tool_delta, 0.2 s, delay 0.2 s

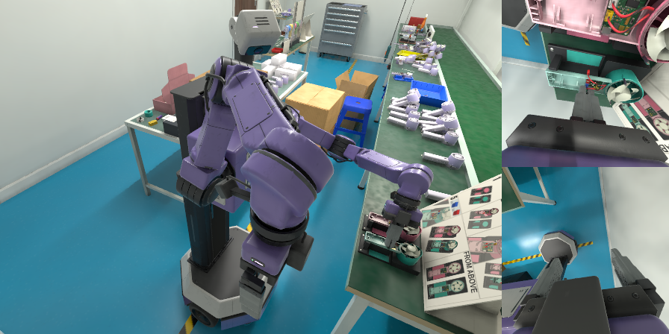R 45 377 210, 0 100 0, -50 0 -87, 94. L 464 657 492, -20 89 -42, 90 0 -44, 2. Base. Camera 720, 3 61 79, 100 -5 0

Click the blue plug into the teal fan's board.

R500500500 L502500504500500500498 B500500500
